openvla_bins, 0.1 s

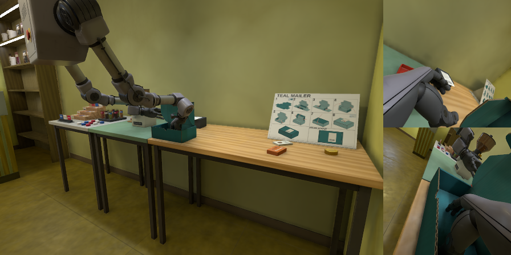R -96 57 1223, 2 98 22, -52 -18 83, 91, tips 15 -6 124, 25 100 125, 5 100 125, -16 100 122, -38 96 106. L -216 -103 1438, 80 30 -52, -59 19 -79, 49, tips 15 -15 124, 23 -79 125, 5 -79 125, -14 -79 122, -35 -79 109. Base. Camera 1110, -2 -98 -21

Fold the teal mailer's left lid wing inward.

128 130 128 128 128 128 244 128 128 128 128 128 128 128 128 128 128 128 128 128 128 128 137 127 130 129 127 129 130 128 128 128 128 128 128 128 128 128 128 128 128 128 128 128 128 128 128
